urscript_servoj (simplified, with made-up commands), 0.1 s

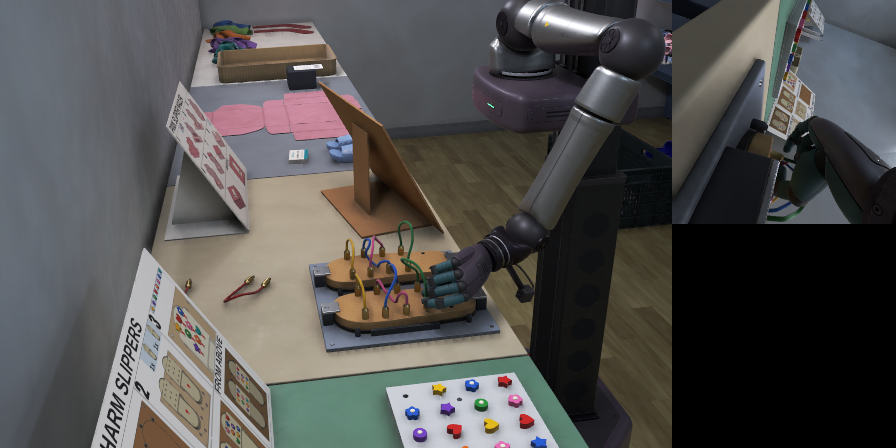R joints -97 89 -24 96 65 -58 -57, 378 408 59, 92 -19 -34, 25 96 14, 12, tips 17 27 107, 18 63 108, 6 44 67, -10 42 59, -22 41 53. Torso joints 826. Base. Camera 630 1441 689, -10 -90 -42, -99 13 -4
servoj([-1.6941, 1.5570, -0.4249, 1.6737, 1.1325, -1.0208, -0.9880])
rq_move(224)
set_thumb([0.017, 0.027, 0.107])
set_index([0.018, 0.063, 0.108])
set_middle([0.006, 0.044, 0.067])
set_ring([-0.010, 0.042, 0.059])
set_little([-0.022, 0.041, 0.053])
set_torso([0.826])
set_base([0.000, 0.000, 0.0000])

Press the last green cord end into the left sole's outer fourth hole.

servoj([-1.6957, 1.5451, -0.4272, 1.6839, 1.1305, -1.0187, -0.9891])
rq_move(235)
set_thumb([0.017, 0.032, 0.106])
set_index([0.018, 0.063, 0.107])
set_middle([0.006, 0.044, 0.073])
set_ring([-0.010, 0.041, 0.063])
set_little([-0.022, 0.040, 0.056])
set_base([0.000, 0.000, -0.0001])
